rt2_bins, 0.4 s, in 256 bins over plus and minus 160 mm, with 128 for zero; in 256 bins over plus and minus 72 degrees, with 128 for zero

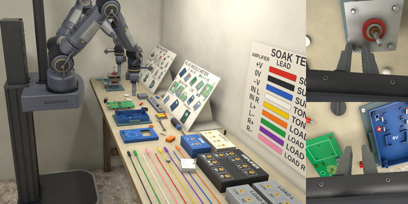R 433 -148 115, 0 0 -100, -21 -98 0, 16. L 439 294 118, 0 0 -100, 15 99 0, 16. Base. Camera 44 -1730 646, 28 90 -34, 96 -29 3

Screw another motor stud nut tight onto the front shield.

0 128 128 128 128 128 128 218 128 127 128 128 128 128 218 128 128 128
